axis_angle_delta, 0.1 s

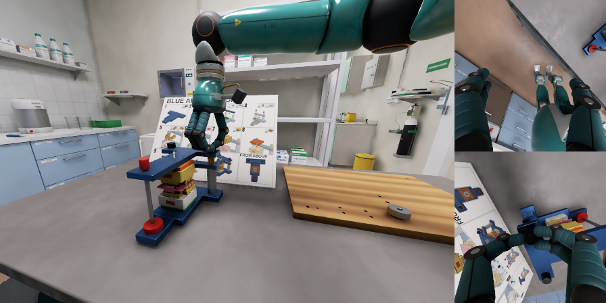R 520 -142 122, -2 3 -100, -58 81 4, 11, tips 0 -16 129, 12 13 130, -12 12 130. L 398 227 232, 0 0 -100, 0 -100 0, 126, tips 0 75 145, 12 -74 147, -12 -74 147. Base. Head -24 14. Camera 193 -38 208, 88 -39 -25, -41 -91 0

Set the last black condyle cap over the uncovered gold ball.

right position: 0.0 0.0 -0.2; rotation: -0.01 -0.01 -1.00 0.5; gripper: 1.3; thumb: 0.0 -0.2 0.0; index: 0.0 0.1 0.1; middle: 0.0 0.2 0.0
left position: 0.0 0.0 0.0
base: 0.0 0.0 0.0
